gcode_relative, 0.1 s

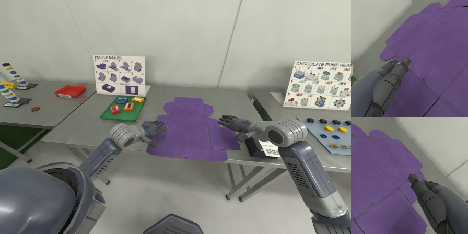R 521 -121 892, 12 6 -99, 86 49 14, 28, tips 56 104 74, 26 141 100, 5 154 102, -18 145 98, -39 121 87. L 441 248 821, 13 -2 -99, -99 10 -13, 30, tips 56 -104 75, 27 -144 97, 5 -154 101, -18 -145 98, -40 -121 87. Base. Head 17 43. Camera 113 28 1336, 70 21 -68, 29 -96 0

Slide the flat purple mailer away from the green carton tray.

T1 G91 G1 X0.0 Y0.0 Z0.0 A0.0 B0.0 C0.0 S28.5
T2 G91 G1 X0.0 Y0.0 Z0.0 A0.0 B0.0 C0.0 S29.9
M100 (base) 1.8 8.1 -0.2
